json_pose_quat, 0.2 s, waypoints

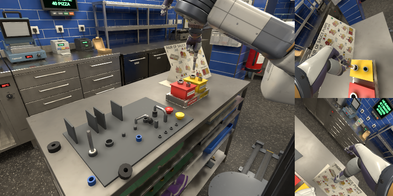R 623 -126 445, 0 0 -100, 100 0 0, 96, tips 15 -12 123, 21 106 124, 4 106 125, -13 107 122, -28 104 102. L 459 -101 221, 0 1 -100, -27 96 1, 1, tips 15 -36 124, 16 -58 125, 7 -45 63, -10 -42 56, -22 -41 51. Base. Camera 233 792 421, 46 -77 -45, -86 -51 0
{"right": {"position": [0.623, -0.126, 0.445], "rotation": [0.000, -0.707, -0.707, 0.000], "gripper": 0.096, "thumb": [0.015, -0.012, 0.123], "index": [0.021, 0.106, 0.124], "middle": [0.004, 0.106, 0.125], "ring": [-0.013, 0.107, 0.122], "little": [-0.028, 0.104, 0.102]}, "left": {"position": [0.459, -0.101, 0.221], "rotation": [0.000, 0.136, -0.991, -0.003], "gripper": 0.001, "thumb": [0.015, -0.036, 0.124], "index": [0.016, -0.058, 0.125], "middle": [0.007, -0.045, 0.063], "ring": [-0.010, -0.042, 0.056], "little": [-0.022, -0.041, 0.051]}, "base": [0.000, 0.000, 0.000]}

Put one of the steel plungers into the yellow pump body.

{"right": {"position": [0.623, -0.125, 0.445]}, "left": {"position": [0.459, -0.101, 0.215], "rotation": [0.000, 0.135, -0.991, -0.001], "gripper": 0.000, "thumb": [0.015, -0.044, 0.121], "index": [0.017, -0.049, 0.122], "little": [-0.022, -0.042, 0.051]}}
